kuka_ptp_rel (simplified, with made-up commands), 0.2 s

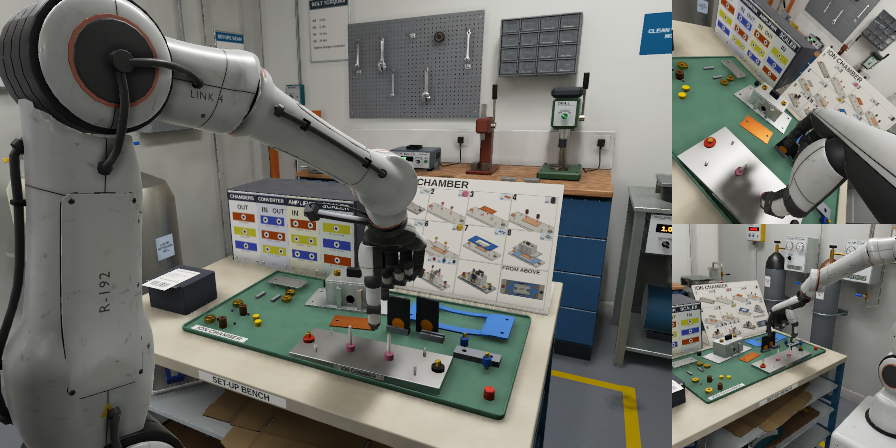R joints 18 1 116 21 39 -60, 596 -85 110, 0 1 -100, 98 18 0, 63, tips 23 9 176, 21 124 178, 9 62 105, -14 57 94, -31 55 84. Torso joints 439. Base. Camera -169 -343 491, 88 40 -27, 40 -91 -3

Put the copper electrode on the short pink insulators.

PTP_REL {A1 -2.99, A2 -0.72, A3 0.32, A4 -7.64, A5 -4.00, A6 15.59}
GRIP(62.9)
